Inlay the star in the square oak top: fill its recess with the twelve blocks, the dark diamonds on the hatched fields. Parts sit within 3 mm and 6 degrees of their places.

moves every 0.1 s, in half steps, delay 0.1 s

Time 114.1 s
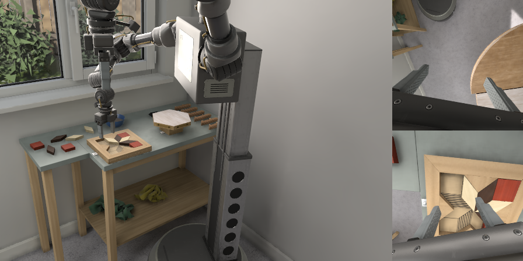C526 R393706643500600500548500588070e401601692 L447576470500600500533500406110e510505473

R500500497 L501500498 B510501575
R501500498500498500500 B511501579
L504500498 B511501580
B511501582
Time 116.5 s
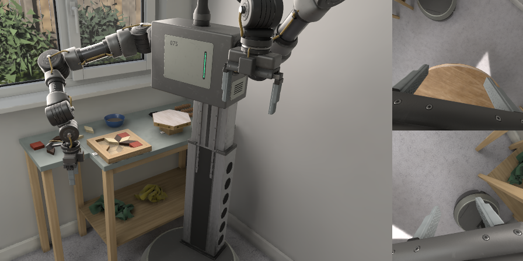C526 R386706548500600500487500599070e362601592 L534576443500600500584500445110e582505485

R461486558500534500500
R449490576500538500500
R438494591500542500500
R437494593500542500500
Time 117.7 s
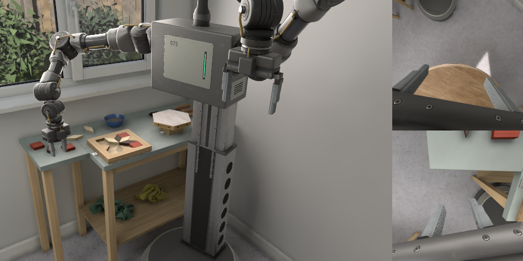C526 R351705600500600500566500575049e359591640 L534576444500600500584500445110e582505485

R440512592500542500500
R440514592500542500500
R438518591500542500500
R440524590499542502500
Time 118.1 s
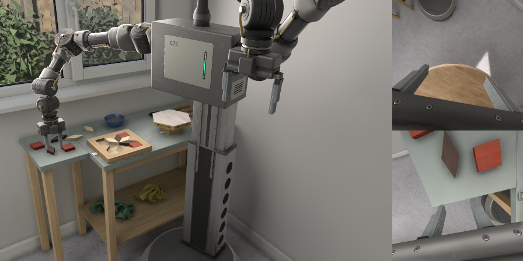C526 R339708617501600500585499553049e361590648 L534576443500600500584500445110e582505485

R445532581500542503500
R456536569502542501500
R471534545500536500500
R483530525500528500500
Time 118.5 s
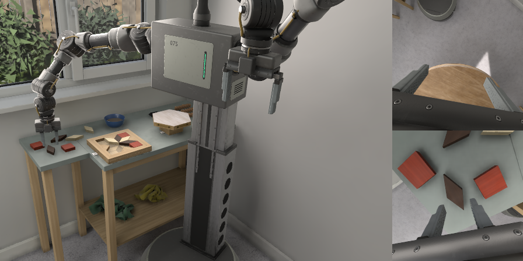C526 R331714629500600500596500529049e362593649 L534576444500600500584500445110e582505485

R494518508500516500500
hold
R500500500
hold
R500500500
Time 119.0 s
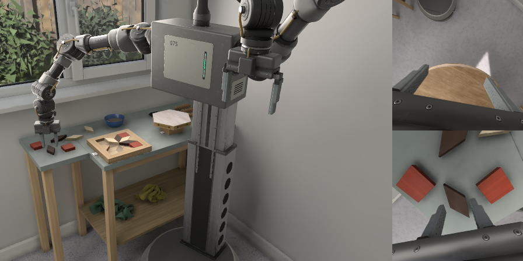C526 R330716630500600500597500524049e362595648 L534576443500600500584500445110e582505485

R501508498500500500495
R501520498
R500524500500500503500
R500518500
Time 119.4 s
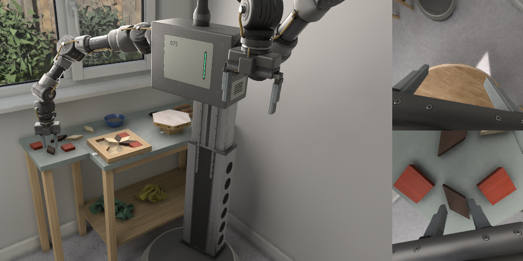C526 R330719630500600500597500524044e362598646 L534576443500600500584500445110e582505485

R500510500
hold
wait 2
R500500500500500500460
R500500500500500500460
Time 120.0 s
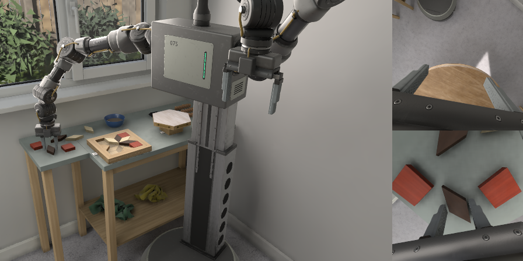C526 R330720630499600500597501524044e362599646 L534576443500600500584500445110e582505485

R500500500500500500460
R500498500500500500463
hold
hold
R502490501
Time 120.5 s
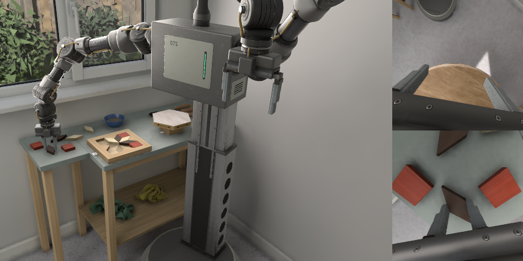C526 R330720630499600500597501524036e362599646 L534576443500600500584500445110e582505485

R504470501
R520454502500502500500
R551446504498506499500
R583452507498508499500
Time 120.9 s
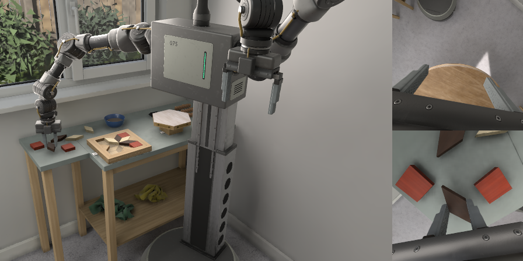C526 R336712630499600500598501522036e363592652 L534576443500600500584500445110e582505485

R604464509500510500500
R611476509501512498500
R611484509500512497500
R612488508500512497500
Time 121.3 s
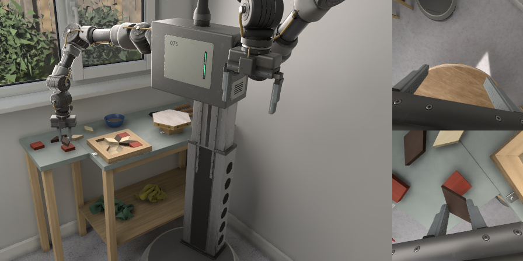C526 R354707632499600500599501515036e366584662 L534576444500600500584500445110e582505485

R612492510500512500500
R614494509500512500500
R614496509498512499500
R612498508498510499500
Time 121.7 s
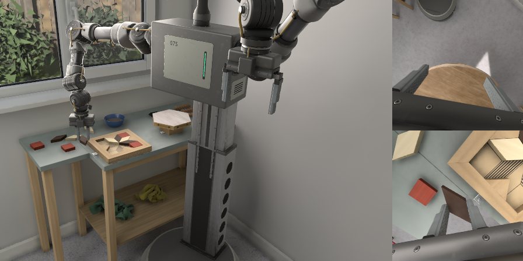C526 R376706634499600500600501507036e368582665 L534576444500600500584500445110e582505485

R612502510500510500500
R612506510500510500500
R612510510501512498500
R606512509500512497500e496548475
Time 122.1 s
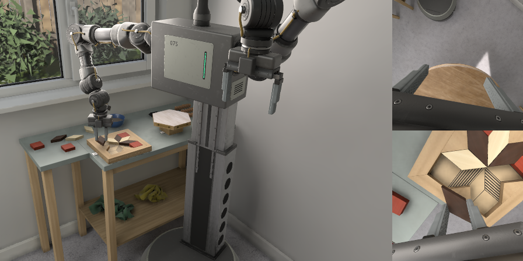C526 R400707637499600500600501499036e368586665 L534576443500600500584500445110e582505485

R597516507498512499500e495554472
R574518506500510500500e499552477
R553520505500510500500e504548483
R528518502
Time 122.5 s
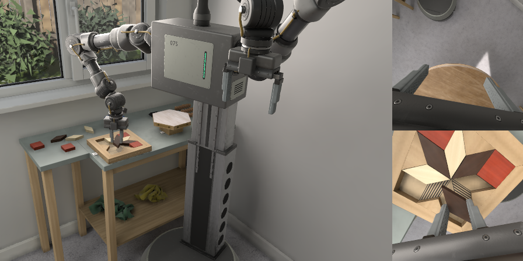C526 R414711638500600500600500492036e368596660 L534576443500600500584500445110e582505484

R512510501500504500500
hold
hold
hold
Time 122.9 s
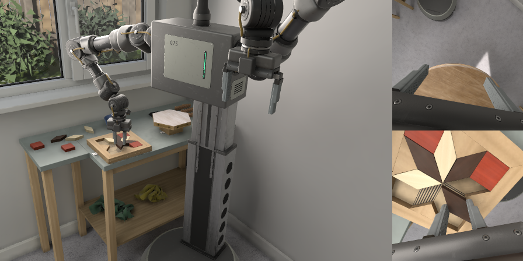C526 R415711638500600500600500491036e368598659 L534576443500600500584500445110e582505484

R500500500
R498504499
R498510499
R498514499
R500514500
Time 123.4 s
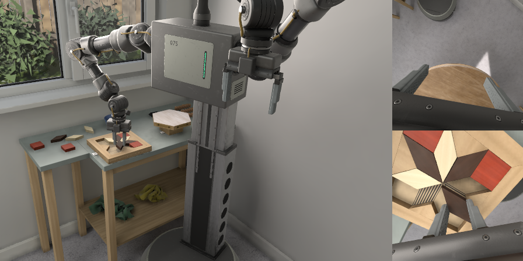C526 R414713638500600500600500491036e368599658 L534576443500600500584500445110e582505484

R500512500
R500512500
R500510500
R500508500500498500510
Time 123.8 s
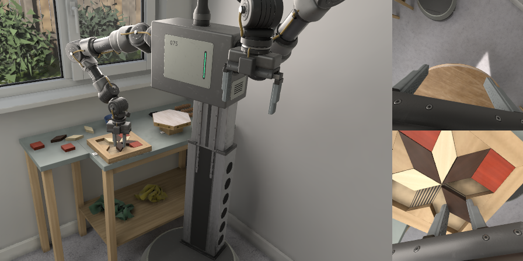C526 R414716638500600500600500491036e368601657 L534576443500600500584500445110e582505484

R500504500500498500503
hold
hold
hold
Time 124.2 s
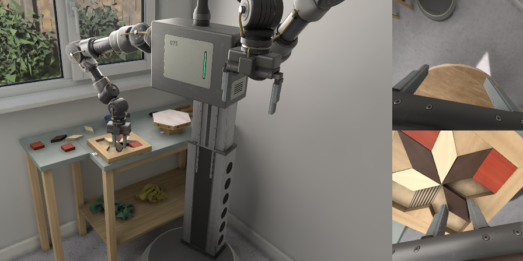C526 R414716638500600500600500492039e368602657 L534576443500600500584500445110e582505484

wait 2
R488484506500508500512
R474470513500514500500
R447464524500518500500
R425468533500518500500
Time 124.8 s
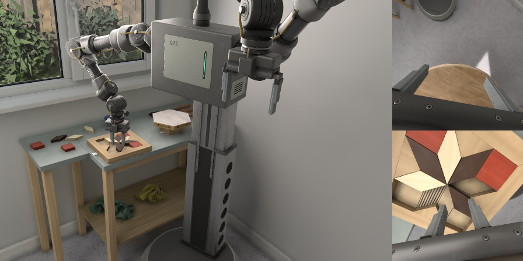C526 R410712640500600500599500485051e368595661 L534576443500600500584500445110e582505484

R408476540500518500500
R400482542500520500500
R399490544500520500500
R397492545500520500500
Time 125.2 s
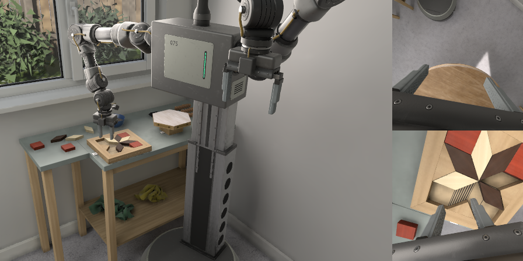C526 R391708648500600500596500472051e370581668 L534576444500600500584500445110e582505484

R400498545500518500500
R397500545500518500500
R399506544500518500500
R397510545500520500500
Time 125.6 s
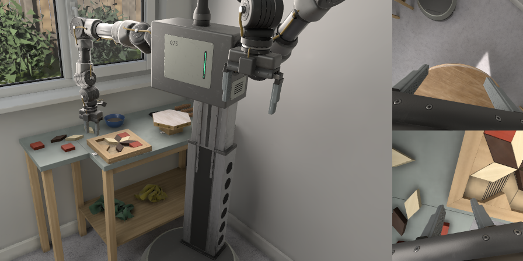C526 R369708657500600500591500459051e371577670 L534576443500600500584500445110e582505484

R400516542500520500500
R402524541500520503500
R420536534500518503500
R438546525500518500500
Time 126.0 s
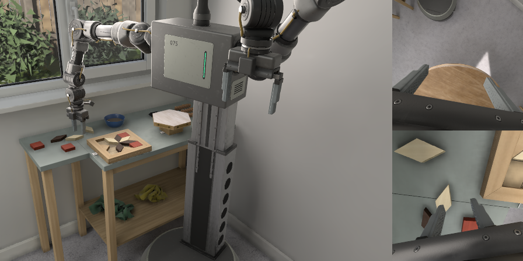C526 R353713664500600500586500448051e369582667 L534576443500600500584500445110e582505484

R465546515500518500500
R485538507500516500500
R499522502
hold
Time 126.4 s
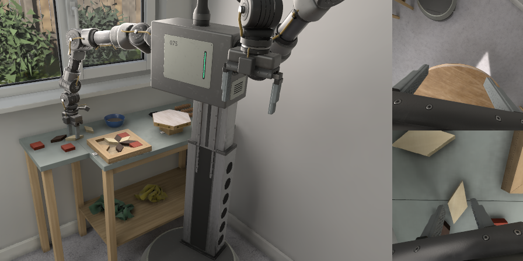C526 R348720665501600499580499440051e368590663 L534576443500600500584500445110e582505484

hold
hold
R500500500
R500500500502500501460
R500500500502500501460
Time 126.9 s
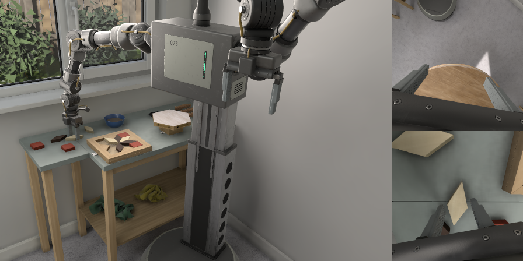C526 R348720665500600500580500440046e368590663 L534576443500600500584500445110e582505484

R500500500500500500460
R500500500500500500462
hold
hold
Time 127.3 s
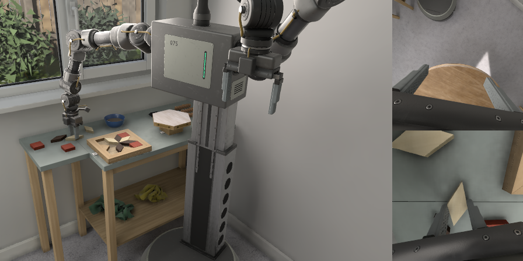C526 R348720665500600500580500440036e368590663 L534576443500600500584500445110e582505484

R500488500
R503470500
R517452493500496500500
R547442479498488499500
